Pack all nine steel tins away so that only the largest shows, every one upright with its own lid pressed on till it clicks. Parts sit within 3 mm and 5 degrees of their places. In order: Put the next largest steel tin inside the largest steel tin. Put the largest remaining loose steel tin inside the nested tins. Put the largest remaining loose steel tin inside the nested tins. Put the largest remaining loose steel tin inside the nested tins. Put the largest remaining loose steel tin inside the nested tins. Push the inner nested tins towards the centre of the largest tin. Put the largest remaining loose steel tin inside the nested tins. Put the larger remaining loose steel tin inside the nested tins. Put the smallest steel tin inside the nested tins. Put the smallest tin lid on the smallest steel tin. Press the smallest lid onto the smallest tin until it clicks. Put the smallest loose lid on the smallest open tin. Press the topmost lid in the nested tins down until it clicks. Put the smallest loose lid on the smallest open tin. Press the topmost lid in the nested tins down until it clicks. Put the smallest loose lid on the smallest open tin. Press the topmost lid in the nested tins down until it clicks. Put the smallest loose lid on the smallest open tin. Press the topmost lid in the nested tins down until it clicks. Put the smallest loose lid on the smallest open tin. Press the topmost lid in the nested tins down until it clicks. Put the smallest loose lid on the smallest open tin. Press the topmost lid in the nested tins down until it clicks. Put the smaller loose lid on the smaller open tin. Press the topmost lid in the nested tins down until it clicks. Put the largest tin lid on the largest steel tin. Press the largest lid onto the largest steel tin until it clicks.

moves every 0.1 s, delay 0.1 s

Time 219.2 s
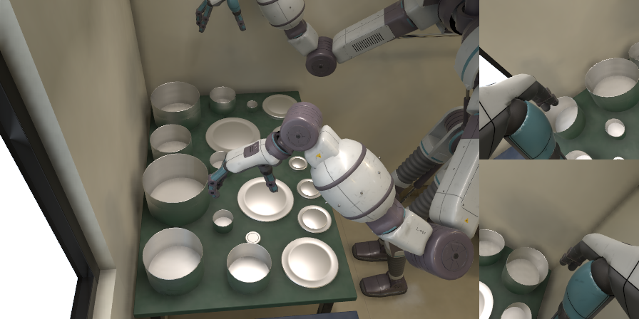C548 R488700591501600500400501497119t521486652i530630654m506630655e580734600 L508713419501600500600499503119t521513652i530370654m506370654e620723383

hold
R499502499 L498501504
R497505498500499500500 L495503510500501500500
R494511495 L489508521500503500500
R490518492500498500500 L483513534500504500500
R487523489499497500500e507507503 L478517543501505500500
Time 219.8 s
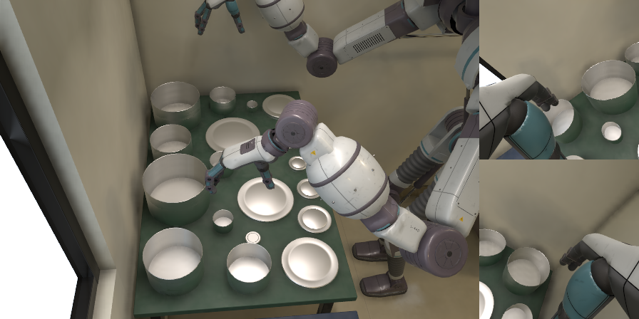C548 R486703590501600500400501496119t521486652i530630654m506630655e581735599 L505715425501600500600499501119t521514652i530370654m506370654e618724385

R485524488499496501500e508505512 L476518547501506500500
R486524488499496501500e508505509 L476518549501506501500
R487525488499496500500 L476518549500506501500
R486525487499497500500 L476519549500506501500
R485525487500497501500 L475519548501506501500
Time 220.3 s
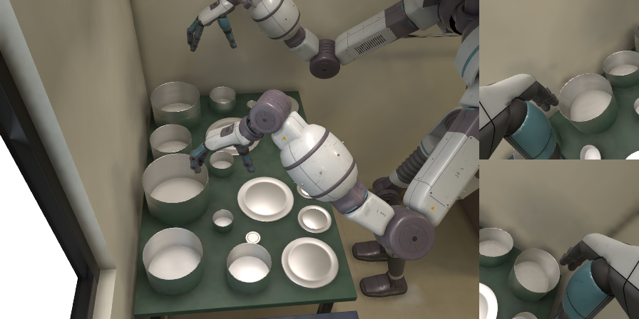C548 R479715583501600499401501489119t521486652i530630654m506630655e584738601 L493724449501600500600499491119t521514652i530370654m506370654e606728399

R485525487500497501500 L476519548501506500500
R486525488499496501500 L476518549501506500500
R487524488499496501500 L476518549501506501500
R487525488499497501500e504504498 L476519549501506501500
R486525487499497501500e503501509 L476519548501506501500
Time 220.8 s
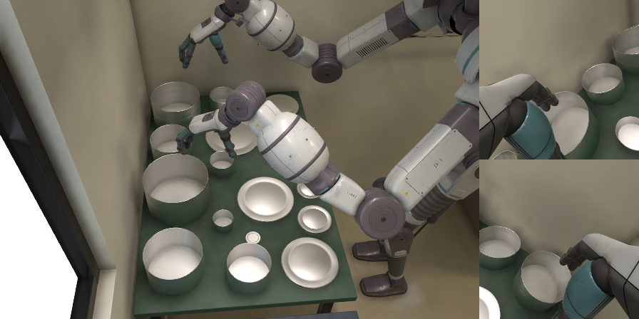C548 R472728577501600498401500483119t521486652i530630654m506630655e585740598 L480734474501600502598499480119t521514652i530370654m506370654e594731416

R486525488499496501500e502499510 L476519548501506501500
R486525489 L476519548501506501500
R486524488499497501500 L475518549501506501500
R486524487500496501500 L475518549501506502500
R486525488500496501500 L476519548501505502500
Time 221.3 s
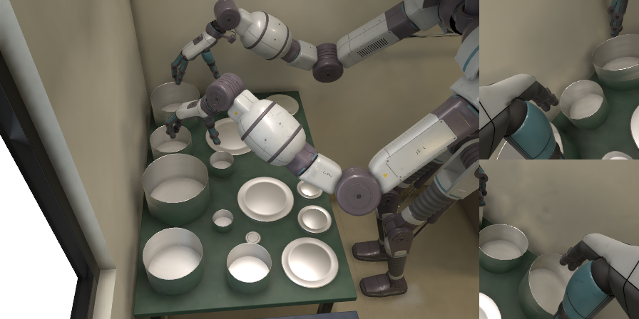C548 R465741570500600497403500477119t521486652i530630654m506630655e586741599 L467744499502600503595499470119t521514652i530370654m506370654e584730433

R486524488499497501500 L477518547501505501500
R487523489499497501500e498499498 L477517545501505501500
R490518491e498497505 L481515537500505501500
R493512494500498500500e498496509 L487510525500503501500
R497507496e499497507 L494505512
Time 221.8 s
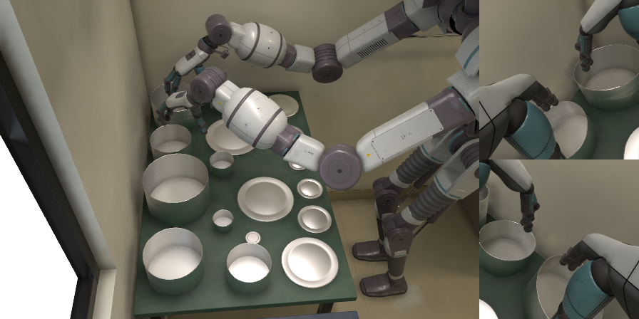C548 R458752565500600497404499472119t521486652i530630654m506630655e585740597 L456752521501600503592500461119t521514652i530370654m506370654e575727452

R499503498 L498502504
L500501499501500501500
L500500499
hold
B500502498
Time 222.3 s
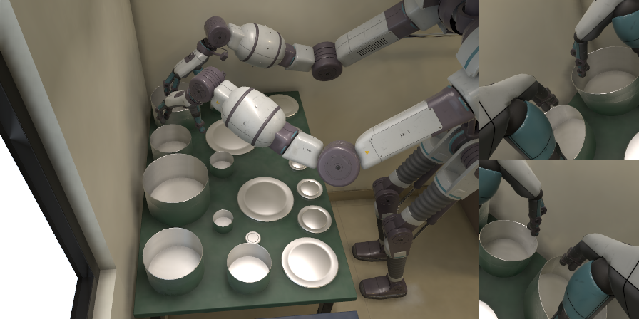C548 R458753564500600497404499471119t521486652i530630654m506630655e584739599 L456753523500600504592501461119t521514652i530370654m506370654e574726455

B501506493
B503513486
B505520479
B506526474
B507531469
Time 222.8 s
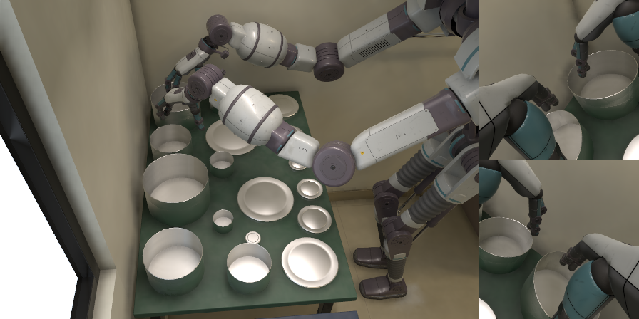C548 R459753568500600497403499476119t521486652i530630654m506630655e586739598 L455753527500600503590501456119t521514652i530370654m506370654e571726454

B507534465
B508536462
B508537462
B508536463
B508534465
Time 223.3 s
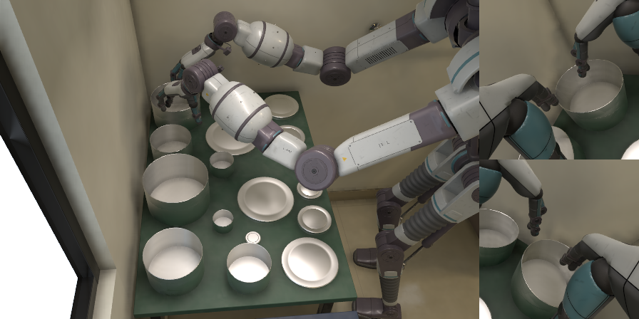C548 R462753578499600497401499488119t521486652i530630654m506630655e592739591 L453753538501600503584501445119t521514652i530370654m506370654e560726450

B507531468
B506526472
B504520478
B503514485
B502508492
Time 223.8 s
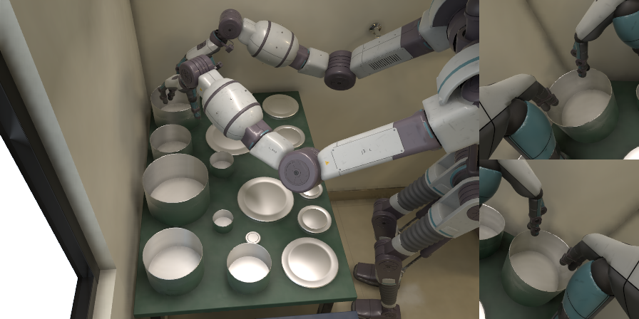C548 R466753585499600497400499498119t521486652i530630654m506630655e597739585 L452753546501600503578501437119t521514652i530370654m506370654e549726449

hold
hold
hold
hold
hold
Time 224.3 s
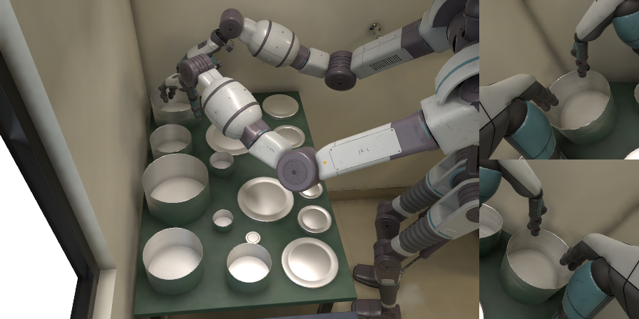C548 R466753586499600497400499499119t521486652i530630654m506630655e597739584 L453753547501600503577501437119t521514652i530370654m506370654e548726448

hold
hold
hold
hold
R501502500 L499503499
R502506500 L498507498500501500500
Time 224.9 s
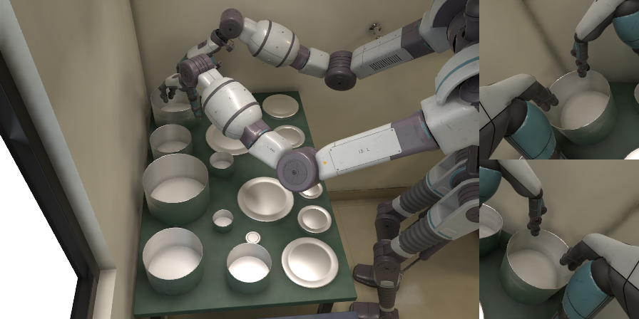C548 R466753586499600497400499499119t521486652i530630654m506630655e597739584 L452753547501600503577501437119t521514652i530370654m506370654e548726448

R502512501 L497513498
R501516501500501501500 L497517498
R500519501 L498520499
R500519500 L499519500
R500514500 L500514500
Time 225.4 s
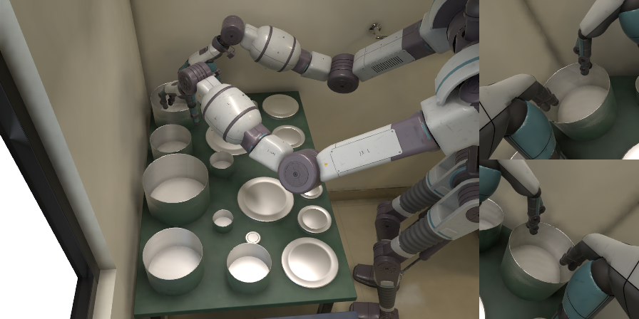C548 R467760586498600497400498500119t521486652i530630654m506630655e600742583 L451761546502600503577501436119t521514652i530370654m506370654e549728448

R501510501 L500510499
R502505504 L499505496
R503502507 L498501494
R503499508 L497499492
R503500508 L497500492
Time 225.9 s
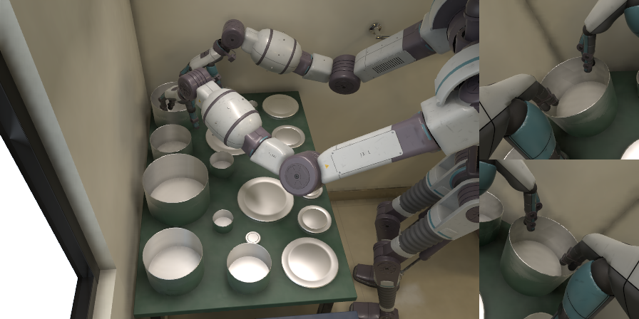C548 R467764588498600497400498500119t521486652i530630654m507631654e602743584 L451764545501600503577501436119t521514652i530370654m506369654e550729448

L497500493
Rm497498500 Lm497502500
Rm496496501 Lm496504501
hold
R501498503m495495501 L499499498m495505501
R501494503m494495501 L499495498
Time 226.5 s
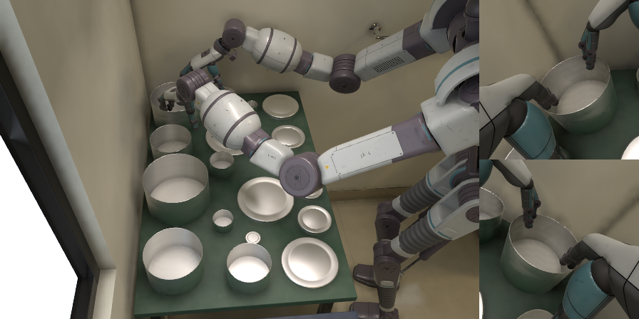C548 R468764589498600497400498498119t521486652i530630654m509633654e602743585 L450764543502600504576501435119t521514652i530370654m509367654e550729446

R501488503m494494501 L499489497m494506501
R504477502500502500500m493494500 L502478495m494506500
R509468500 L507469492m493506500
R516460496 L514460489m493506500
R523455493m494494501 L520455485m493506501
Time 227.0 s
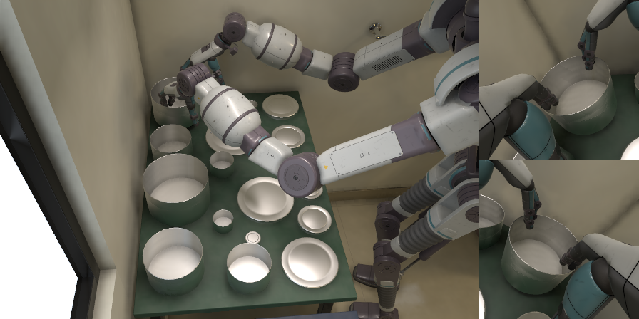C548 R469756588499600496400499497119t521486652i530630654m507631654e601741586 L452757543502600504575501434119t521514652i530370654m508368654e549728445

R527453492m494494501 L524453483m493506501
R528454492m493494501 L525455483m493507501
R525460493 L522460484
R521467494 L518468485
R515477497 L512477488
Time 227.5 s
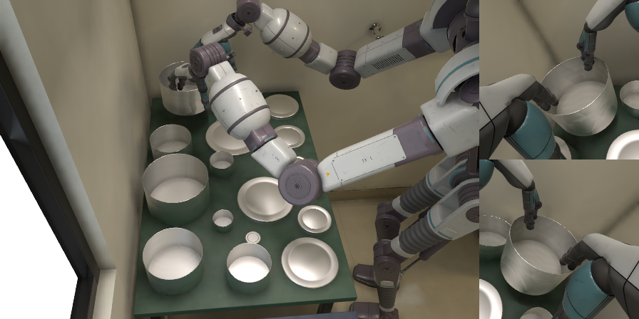C548 R481734582498600497400498497119t521486652i530630654m507631654e603741589 L464734537501600504575502434119t521514652i530370654m506369654e548728438

R510484500m493493501 L507485491
R506492503 L502492494m494508500
Rm493493500
R501499505
hold
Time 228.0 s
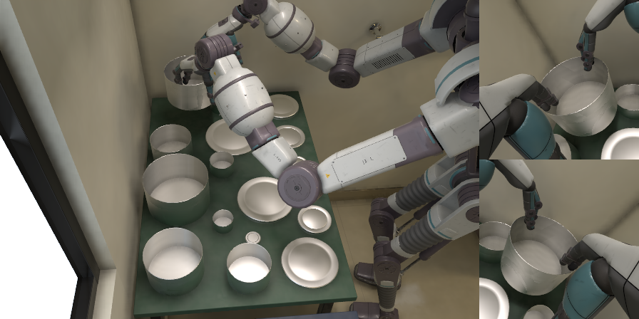C548 R486727580499600496400498496119t521486652i530630654m506631655e602740589 L469728535502600504575501434119t521514652i530370654m506370654e547727436

hold
Lm493506501 B500501500
B499504502
B497509504
B496515507
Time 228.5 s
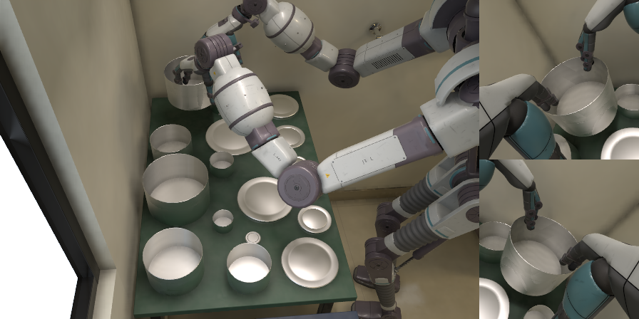C548 R485727580499600496400499496119t521486652i530630654m506630654e602740589 L468728535502600504575501434119t521514652i530370654m506369654e547727435

Rm493494501 B494520508
B493525510
B492529512
B491532514
Lm494508501 B490534515
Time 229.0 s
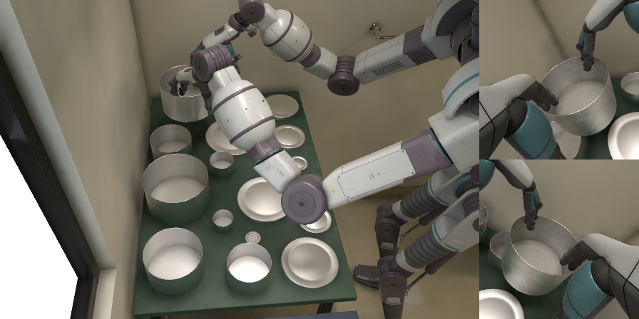C548 R483727563499600496400499493119t521486652i530630654m506631655e599740576 L467728518502600504577501436119t521514652i530370654m506369654e549727421

B489537516
Rm493493500 B489538516
B489539517
B489539517
B489538516
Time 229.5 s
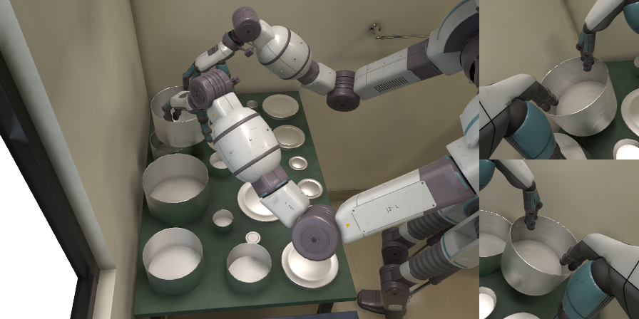C548 R480727532499600496401499487119t521486652i530630654m506630654e595740552 L467728487502600504580501440119t521514652i530370654m506370655e554727395

Lm494507500 B489537515
B490534515
B491531514
B492528512
Rm494493501 B493524510
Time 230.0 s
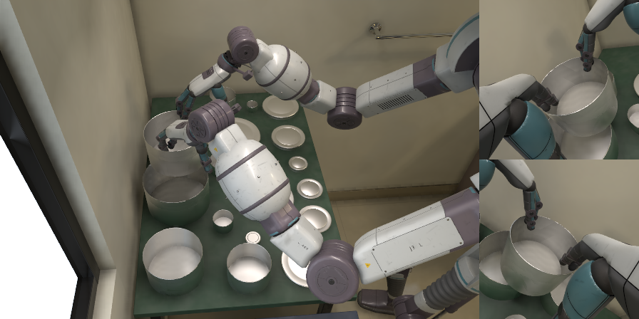C548 R478727503499600496402499482119t521486652i530630654m506630654e592740529 L468727456501600504583501445119t521514652i530370654m506370654e560727370

B495519508
Lm493506500 B496513506
B498508503
hold
hold
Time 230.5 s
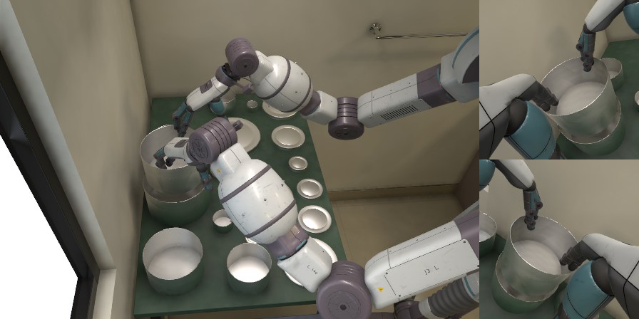C548 R478727488499600496402499479119t521486652i530630654m506630655e591740518 L469728442501600504585501447119t521514652i530370654m506370654e564727357

hold
hold
Lm494507501
hold
hold
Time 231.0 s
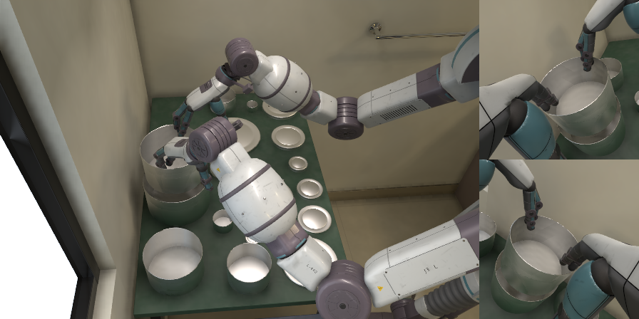C548 R478727489499600496402499479119t521486652i530630654m506630655e591740518 L469728442501600504585501447119t521514652i530370654m506370654e563727358

hold
R500500500500500500500 L500500500500500500500
hold
Rm495495500
Rm497497500 Lm497503500
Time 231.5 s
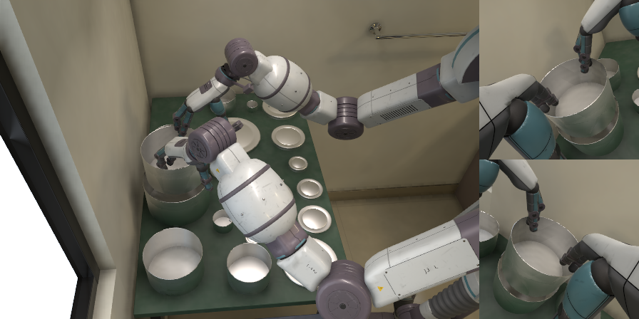C548 R478728488500600496403499477119t521486652i530630654m503627655e591740518 L469728443502600504583501445119t521514652i530370654m503372655e563727358

Rm497498500
Rm498498500 Lm498502500
Rm498499500
Rm499499500 Lm499502500
R499501503500503500500 L498502495500497500500m499501500
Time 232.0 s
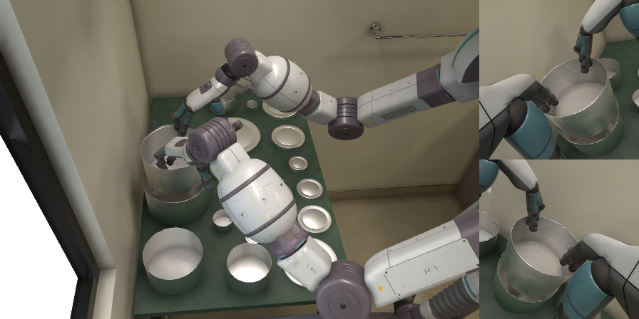C548 R478728488500600496403499478119t521486652i530630654m503628655e591740518 L469728443502600504584501445119t521514652i530370654m503372655e563727358

R498504504500505500500m499499500 L496505492499495501500m500501500
R497512504m499499500 L495513491499495501500m499501500
R497521503501504501500 L495521493
R498532503 L496533495
R499541503m495496500 L498541496
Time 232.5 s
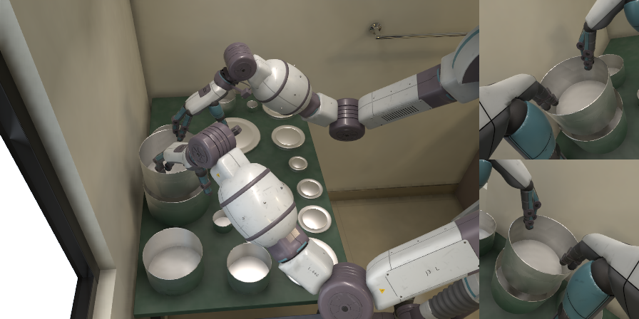C548 R477732489500600496402499480119t521486652i530630654m508632654e593742517 L468733441501600504585501448119t521514652i530370654m508368654e565728357

R500546504m495495500 L499546496m495505500
R501548504 L499547496
R501542504m494495500 L499542497
R501534504m494494501 L499535497m494506501
R500523504 L498524496
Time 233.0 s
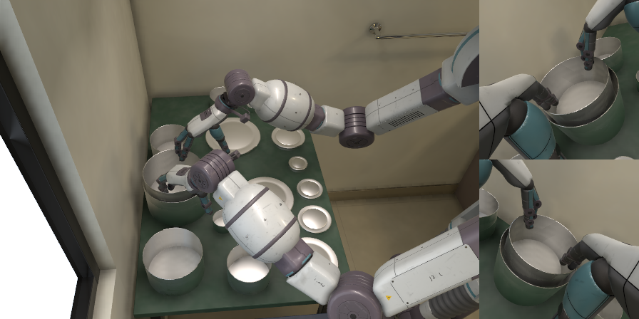C548 R477755488500600496402499480119t521486652i530630654m508632654e602749516 L468755441501600504585501447119t521514652i530370654m507368654e572737356

R500516503m494494501 L498516496m494506501
R500508502 L498508497m494507501
R499503500500503500500m493494501 L499504499m494507501
L498500500
R499499501 Lm494506500
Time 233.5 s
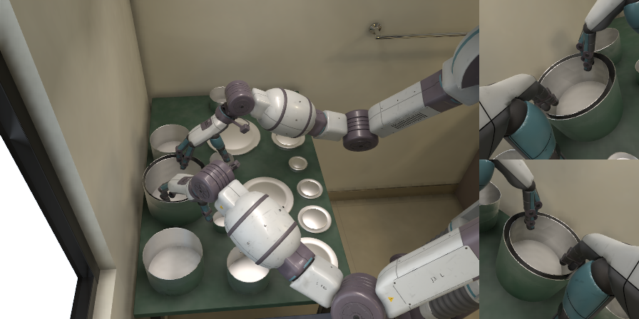C548 R476762488500600496402499480119t521486652i530630654m506630655e604751515 L467762442501600504585501447119t521514652i530370654m506370655e574739357

Lm495505500
Rm496496500
R500499503 Lm496503500
R501499503m497497500 L500499496
L501499496m497503500
R502499504 L501500497m497503500
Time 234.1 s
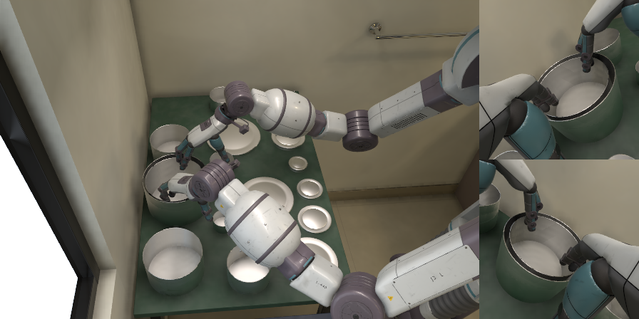C548 R476762488500600496402499481119t521486652i530630654m505629655e604751515 L467763442501600504585501448119t521514652i530370654m504371655e574739357

R502499503m497497500 L501500497
R502500502m497498500 L501500498m497502500
R500499500 L500499499
R499499497 L500499502m498502500
R499499495 L500499505
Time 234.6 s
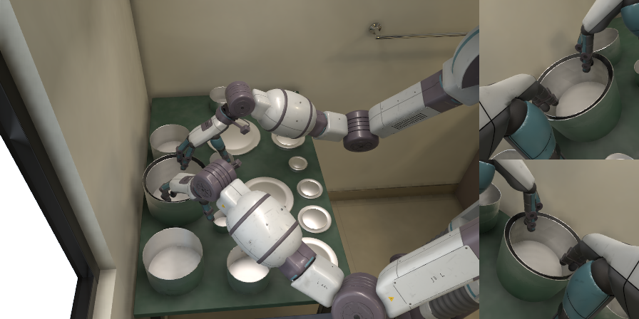C548 R477762487500600496402499481119t521486652i530630654m504630655e605751515 L468763442501600504585501448119t521514652i530370654m504371654e574739357

R499499495m499498500 L500499505
Rm500499500
Rm502501500 Lm502498500
Rm503502500 Lm503498500
hold
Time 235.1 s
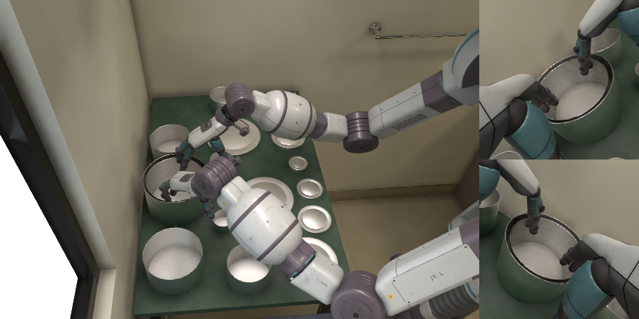C548 R476762486500600496402499483119t521486652i530630654m504628655e604752514 L468763444501600503586501449119t521514652i530370654m504371654e574740358

R500495500m501502500 L500495501m501499500
R500488500 L500487500
R500478498 L501477498
R500471494500499500500 L501470494500499500500
R500471480500497500500 L504470482500497500500
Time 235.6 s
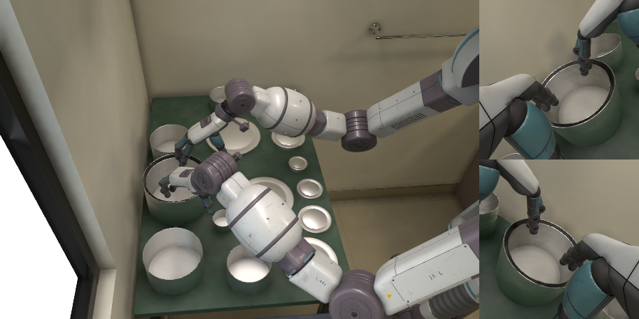C548 R476756485499600496402499483119t521486652i530630654m505630655e603751514 L468756443500600503586501449119t521514652i530370654m506370654e573738358

R499475464500495500500 L505475467500495500500
R500483450501494500500 L508484454500494499500
R499486444501494500500e483492487 L508489448500494499500e511501464
R499490443500493500500e483490491 L509492447500493500500e514501462
R499493443499493500500e483486498 L509494448500493500500
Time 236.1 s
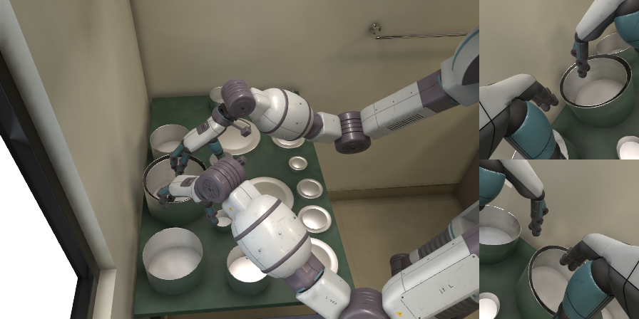C548 R476746464500600497403499474119t521486652i530630654m505630655e595747508 L472746424500600503591501458119t521514652i530370654m506370654e575738347

R500497443499493500500e482485499 L509497449500493499500
R499497444500493500500e480482501 L508498447500493499500
R499501443499493500500e481484494 L509501447500493499500
R499505444499493500500e482485493 L509505448499493500500
R500513455499494500500e487487499 L507513459499494500500
